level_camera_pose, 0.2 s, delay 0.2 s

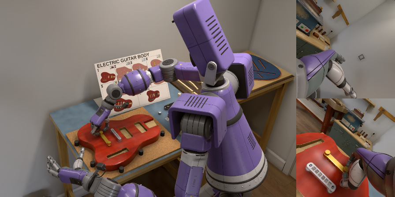R -178 1114 1252, 1 100 1, -71 1 -71, 11, tips 17 28 106, 18 65 108, 6 44 74, -10 40 66. L -248 872 859, -32 0 95, 94 -12 32, 96, tips 15 12 123, 21 -106 124, 4 -106 125, -13 -107 122. Base. Camera 1181, 3 58 81, 100 -5 0
R456779563501600501429501429011t500500500i500500500m500500500r500500500 L438718465468500595594488532096t500500500i500500500m500500500r500500500 B500500500

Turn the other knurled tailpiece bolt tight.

R455778562501600500464501407011i500499500m500500501
